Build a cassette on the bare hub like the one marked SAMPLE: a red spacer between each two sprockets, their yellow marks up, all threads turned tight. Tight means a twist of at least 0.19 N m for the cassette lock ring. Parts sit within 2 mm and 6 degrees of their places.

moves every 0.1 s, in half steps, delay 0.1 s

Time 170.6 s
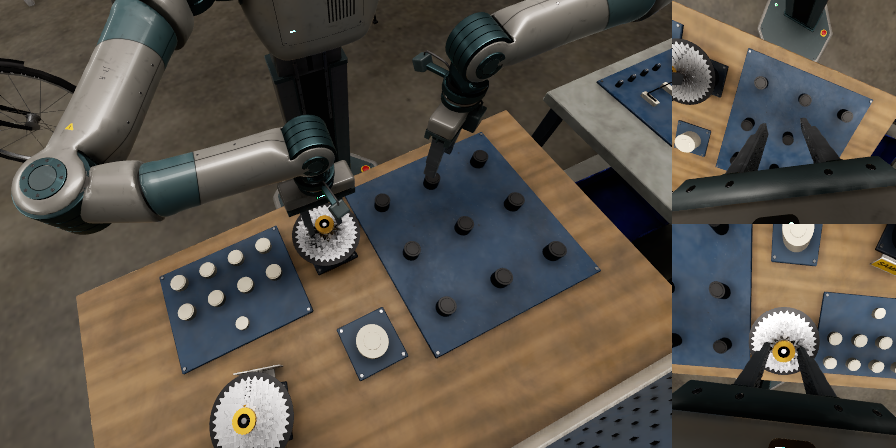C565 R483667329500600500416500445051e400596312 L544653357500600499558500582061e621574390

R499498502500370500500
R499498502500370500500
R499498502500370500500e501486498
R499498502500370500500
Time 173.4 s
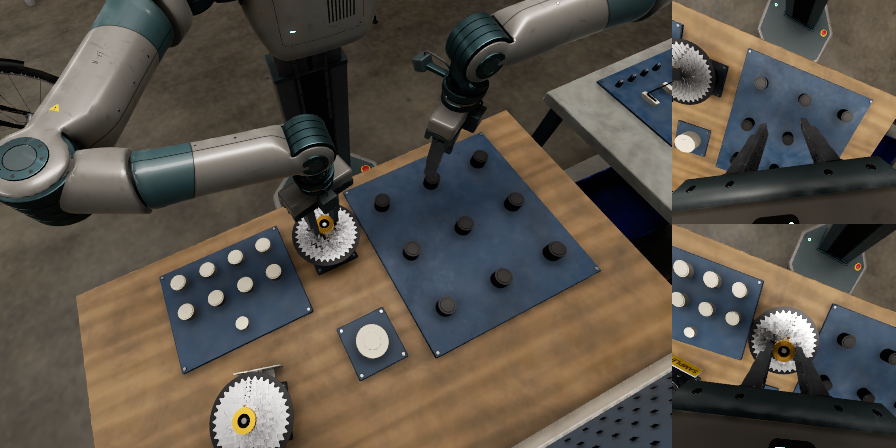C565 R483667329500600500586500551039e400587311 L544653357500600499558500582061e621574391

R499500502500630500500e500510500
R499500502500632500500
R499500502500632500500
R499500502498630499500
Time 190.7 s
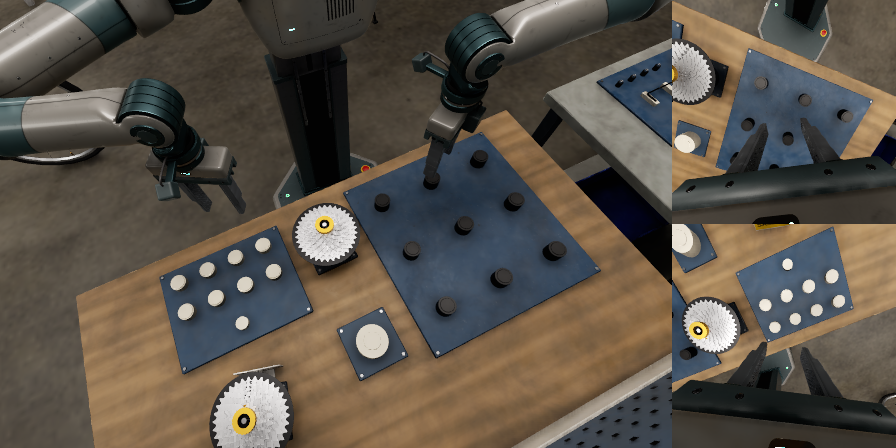C565 R433652333500600501400500510062e348587340 L544653357500600500558500582061e621574390

hold
hold
hold
R502498504
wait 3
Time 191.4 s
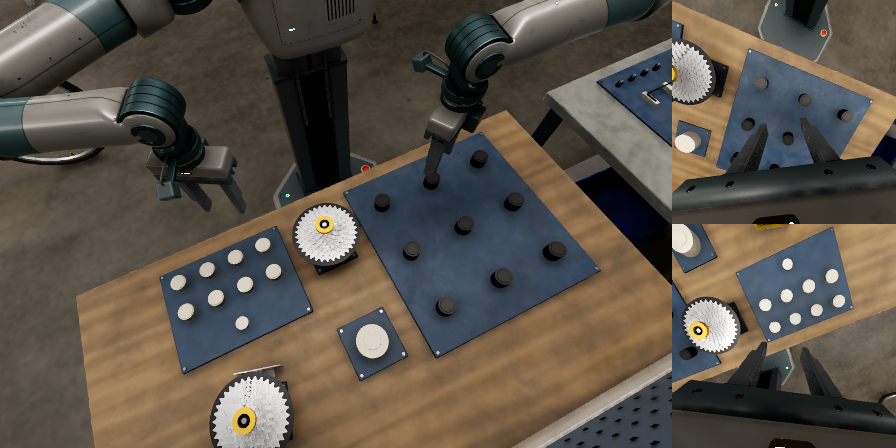C565 R433652333500600500400500510062e348587340 L544653357500600500558500582061e621574390

hold
hold
hold
hold
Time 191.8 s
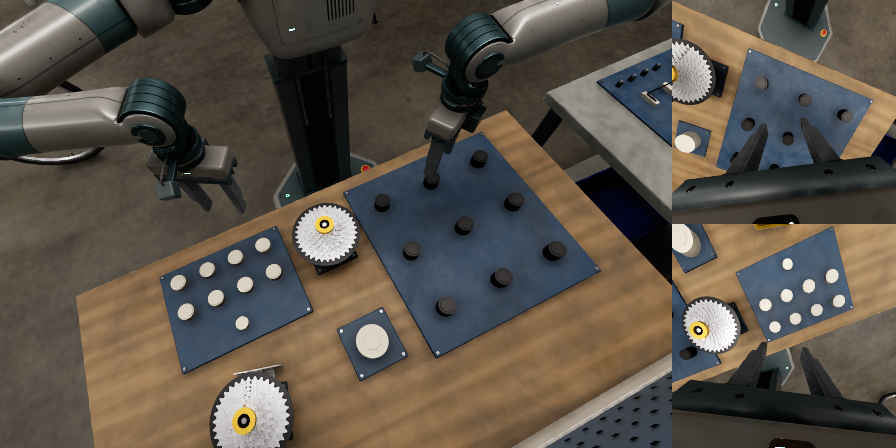C565 R433652333500600500400500510062e348587340 L544653357500600500558500582061e621574390

hold
hold
hold
hold
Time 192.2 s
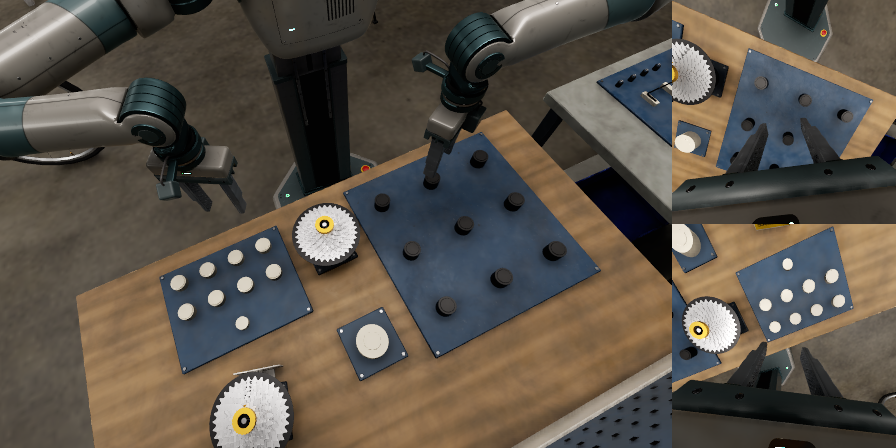C565 R433652333500600500400500510062e348587340 L544653357500600500558500582061e621574390

done
